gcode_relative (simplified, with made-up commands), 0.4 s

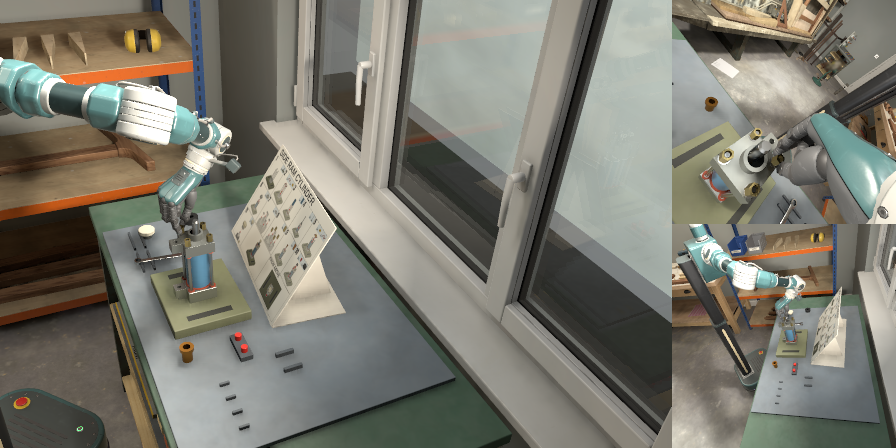R 249 -446 1007, -4 3 -100, -94 33 5, 0, tips 9 39 125, 23 57 126, 6 45 69, -10 42 62, -21 41 56. Base. Camera -837 -1258 1920, 77 30 -56, 40 -92 6

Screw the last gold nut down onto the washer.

M100 (thumb) 2.0 2.3 -2.3
M100 (index) -2.5 -0.6 -1.2
